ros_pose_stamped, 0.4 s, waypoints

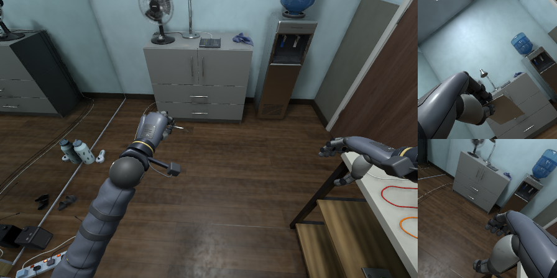R 463 -246 177, 11 25 -96, 95 25 17, 66, tips 15 6 125, 21 86 125, 4 87 126, -12 88 122, -28 90 109. L 551 215 173, 79 -4 -62, -62 3 -79, 0, tips 16 -38 124, 21 -50 125, 4 -52 125, -12 -48 121, -27 -49 109. Base. Head 10 45. Camera 130 15 563, 69 12 -71, 18 -98 0
right_pose: {position: {x: 0.4632, y: -0.2459, z: 0.1772}, orientation: {x: -0.597, y: -0.790, z: -0.134, w: 0.031}}
right_gripper: {position: 0.0656}
right_thumb: {thumb_x: 0.0148, thumb_y: 0.0064, thumb_z: 0.1246}
right_index: {index_x: 0.0211, index_y: 0.0865, index_z: 0.1250}
right_middle: {middle_x: 0.0039, middle_y: 0.0874, middle_z: 0.1256}
right_ring: {ring_x: -0.0124, ring_y: 0.0876, ring_z: 0.1216}
right_little: {little_x: -0.0278, little_y: 0.0897, little_z: 0.1089}
left_pose: {position: {x: 0.5509, y: 0.2151, z: 0.1733}, orientation: {x: -0.621, y: 0.650, z: -0.316, w: 0.303}}
left_gripper: {position: 0.0000}
left_thumb: {thumb_x: 0.0156, thumb_y: -0.0384, thumb_z: 0.1236}
left_index: {index_x: 0.0214, index_y: -0.0501, index_z: 0.1251}
left_middle: {middle_x: 0.0036, middle_y: -0.0516, middle_z: 0.1249}
left_ring: {ring_x: -0.0125, ring_y: -0.0482, ring_z: 0.1211}
left_little: {little_x: -0.0273, little_y: -0.0491, little_z: 0.1092}
base: {forward: 0.0000, left: 0.0000, turn_left: 0.000}
head: {pan: 0.178, tilt: 0.789}

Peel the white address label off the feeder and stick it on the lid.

right_pose: {position: {x: 0.4629, y: -0.2468, z: 0.1775}, orientation: {x: -0.598, y: -0.790, z: -0.132, w: 0.034}}
right_thumb: {thumb_x: 0.0149, thumb_y: 0.0067, thumb_z: 0.1239}
right_index: {index_x: 0.0212, index_y: 0.0874, index_z: 0.1252}
right_middle: {middle_x: 0.0039, middle_y: 0.0872, middle_z: 0.1256}
right_ring: {ring_x: -0.0123, ring_y: 0.0878, ring_z: 0.1216}
right_little: {little_x: -0.0277, little_y: 0.0894, little_z: 0.1087}
left_pose: {position: {x: 0.5509, y: 0.2149, z: 0.1734}, orientation: {x: -0.619, y: 0.653, z: -0.317, w: 0.301}}
left_thumb: {thumb_x: 0.0162, thumb_y: -0.0431, thumb_z: 0.1220}
left_index: {index_x: 0.0205, index_y: -0.0460, index_z: 0.1236}
left_middle: {middle_x: 0.0037, middle_y: -0.0503, middle_z: 0.1243}
left_ring: {ring_x: -0.0125, ring_y: -0.0481, ring_z: 0.1214}
left_little: {little_x: -0.0273, little_y: -0.0490, little_z: 0.1092}
base: {forward: -0.0232, left: -0.0019, turn_left: 0.178}
